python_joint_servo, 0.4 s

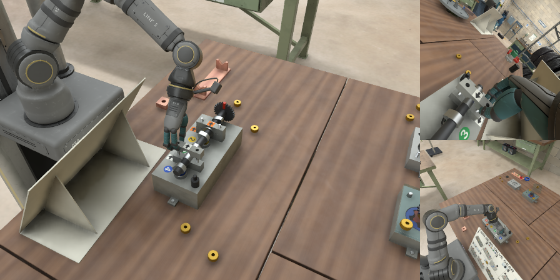R joints -64 38 -56 103 -7 59 107, 468 34 985, 6 0 -100, 2 -100 0, 13, tips 12 26 104, 17 51 105, 3 52 105. Torso joints 593. Base. Camera 836 -501 1635, -33 63 -70, 88 47 0
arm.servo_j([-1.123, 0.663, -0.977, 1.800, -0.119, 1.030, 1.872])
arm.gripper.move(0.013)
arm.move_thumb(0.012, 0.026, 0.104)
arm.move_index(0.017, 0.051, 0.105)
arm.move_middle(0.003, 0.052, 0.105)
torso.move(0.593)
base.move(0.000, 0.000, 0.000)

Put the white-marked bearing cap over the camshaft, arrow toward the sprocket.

arm.servo_j([-1.101, 0.707, -0.946, 1.813, -0.096, 0.981, 1.886])
arm.gripper.move(0.000)
arm.move_thumb(0.015, 0.044, 0.098)
arm.move_index(0.017, 0.039, 0.100)
arm.move_middle(0.004, 0.045, 0.102)
